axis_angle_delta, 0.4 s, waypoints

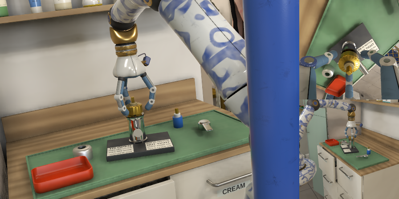R 594 6 1009, 0 0 -100, -100 4 0, 61, tips 0 -39 147, 33 19 147, -33 19 146. Base. Camera -303 412 1278, 86 -44 -25, -48 -87 -12

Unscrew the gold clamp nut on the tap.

position: 0.0 0.0 0.0; rotation: -0.58 -0.47 0.66 0.1; gripper: 4.1; thumb: 0.0 1.3 0.0; index: -1.1 -0.6 0.0; middle: 1.0 -0.6 0.0
base: 0.0 0.0 0.0
